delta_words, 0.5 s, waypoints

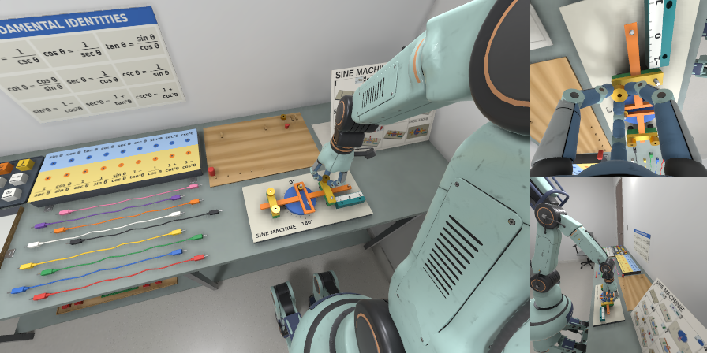R 187 554 360, -3 100 2, -46 1 -89, 19, tips 0 -17 146, 17 9 147, -14 9 146. Base. Camera 635, 0 84 55, 100 0 0

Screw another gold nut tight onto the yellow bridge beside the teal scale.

R down 8 tipaway 0 close 15t500507497i487494494m511495494
